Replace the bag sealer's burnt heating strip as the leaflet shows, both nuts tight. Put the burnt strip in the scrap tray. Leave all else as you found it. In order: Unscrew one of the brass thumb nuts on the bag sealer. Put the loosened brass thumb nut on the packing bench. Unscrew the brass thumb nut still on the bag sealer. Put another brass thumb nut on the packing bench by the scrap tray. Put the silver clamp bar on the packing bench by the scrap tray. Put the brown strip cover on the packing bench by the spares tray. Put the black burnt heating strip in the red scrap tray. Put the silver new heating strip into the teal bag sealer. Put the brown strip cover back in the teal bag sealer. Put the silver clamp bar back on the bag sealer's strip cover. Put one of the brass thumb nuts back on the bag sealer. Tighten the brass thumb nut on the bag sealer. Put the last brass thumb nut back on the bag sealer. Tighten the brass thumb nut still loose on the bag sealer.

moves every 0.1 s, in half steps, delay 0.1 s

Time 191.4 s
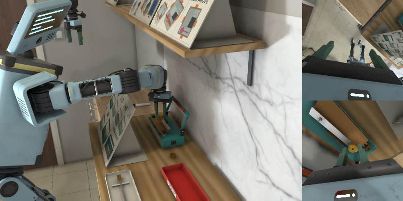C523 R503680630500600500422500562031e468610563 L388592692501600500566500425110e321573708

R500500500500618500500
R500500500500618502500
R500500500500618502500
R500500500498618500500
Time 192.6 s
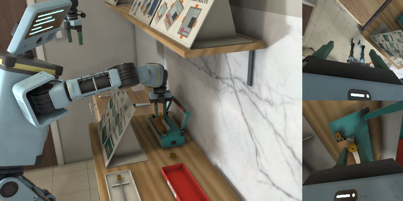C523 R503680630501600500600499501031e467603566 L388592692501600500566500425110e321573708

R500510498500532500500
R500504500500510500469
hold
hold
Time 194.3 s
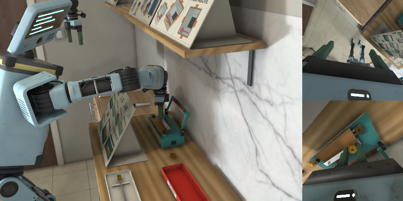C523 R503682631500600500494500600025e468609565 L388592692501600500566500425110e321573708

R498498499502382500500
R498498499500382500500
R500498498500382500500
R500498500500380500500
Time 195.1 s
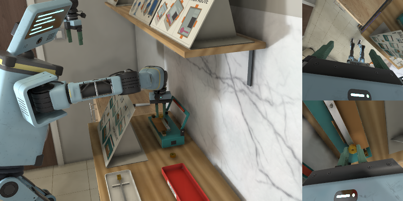C523 R503682630500600500404500474024e468612563 L388592692501600500566500425110e321573708

R500498500500382500500
R500498500500382500500e498498500
R500498500502382500500
R500498500502382500500
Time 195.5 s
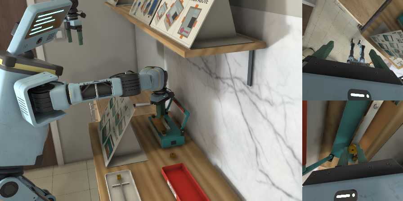C523 R503682630500600500470500405024e468612563 L388592692501600500566500425110e321573708

R500498500502382500500
R500498500502382500500
R500498500502386500500
R500498500502408500500
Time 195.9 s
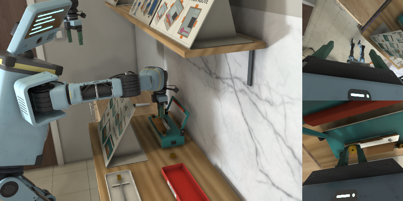C523 R503682630500600500545500411024e468614563 L388592692501600500566500425110e321573708

R500498500502438500500
R500498500502468500500
hold
hold
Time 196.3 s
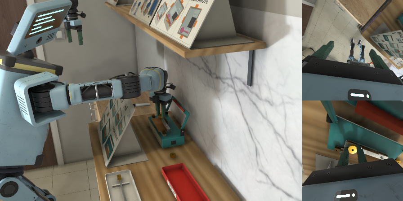C523 R503681631500600500576500435024e468615563 L388592692501600500566500425110e321573708

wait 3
R500496498
hold
R500496500500500500500
hold
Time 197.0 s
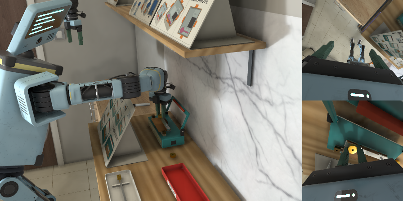C523 R503681631500600500576500435024e469615563 L388592692501600500566500425110e321573708

hold
R500496498500500500510
R500496498500500500507
hold
hold
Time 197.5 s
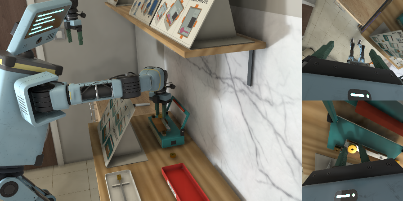C523 R503681630500600500576500435031e469614562 L388592692501600500566500425110e321573708

R500500500500512500500
R500494500500532500500e500488502
R500490500500562500500
R498494500500592500500
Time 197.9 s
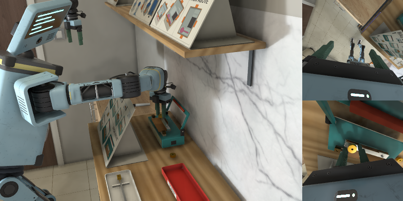C523 R503680630500600500564500423031e469613562 L388592692501600500566500425110e321573708

R500498500500610500500
R500502500499618502500
R500500500500618502500
R500500500500618500500e499488502
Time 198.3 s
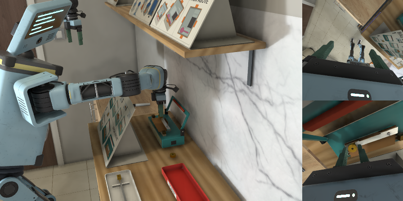C523 R503680630500600500486500401031e468612563 L388592692501600500566500425110e321573708

R502500500500618500500
R500500502500618500500
R500502498498618500500
R500498500500618500500
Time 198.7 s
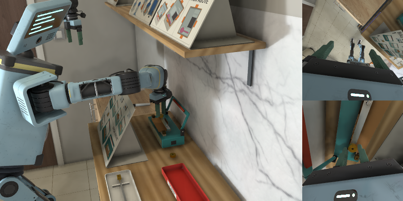C523 R503680630500600500410500457031e468611563 L388592692501600500566500425110e321573708

R500498500500618500500
R500500500500618502500
R500500500500618500500e499488504
R500500500500618500500
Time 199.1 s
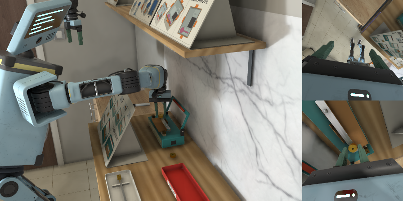C523 R503680630500600500410500543031e468609563 L388592692501600500566500425110e321573708

R498500500500618500500
R500500500498618500500
R500500500498618500500
R500500500500618500500
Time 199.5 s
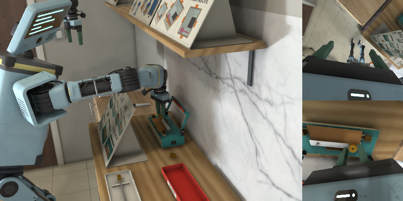C523 R503680630500600500466500594031e468608564 L388592692501600500566500425110e321573708

R500500500500618500500e497484503
R500500500500618500500
R500498500500618500500
R500500500500618502500
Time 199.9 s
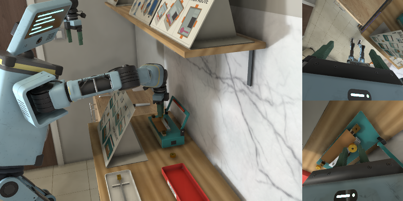C523 R503680630501600500551500586031e467605565 L388592692501600500566500425110e321573708

R500500500500618502500
R500500500498618500500
R500502500498604500500
R500508500500578500500
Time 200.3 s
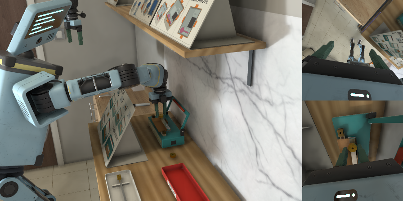C523 R503680630500600500600500508031e467604566 L388592692501600500566500425110e321573708

R500510500500546500500
R500506500500518500500
R500502500500504500469
hold
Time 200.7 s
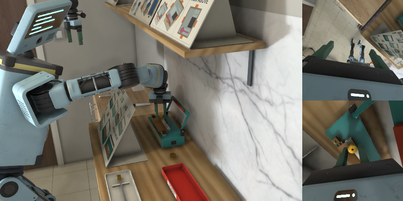C523 R503681630500600500599500486031e467604566 L388592692501600500566500425110e321573708

hold
hold
R500500500500488500500
R500500500500468500500
